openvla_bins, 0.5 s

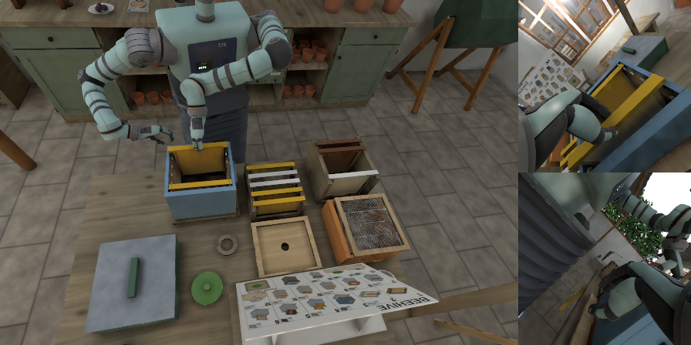R -382 -134 1048, 39 42 82, 89 -41 -21, 30, tips 12 17 105, 18 60 105, 4 60 106. L -220 -96 920, -9 56 83, -19 -82 54, 15, tips 14 -25 105, 18 -52 106, 3 -53 105. Base. Camera 985, 8 -56 -82

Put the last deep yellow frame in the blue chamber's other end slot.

128 128 128 128 128 128 97 128 128 128 128 128 128 128 128 128 126 139 145 128 128 128 2 128 128 128 128 128 128 128 128 128 128 128 128
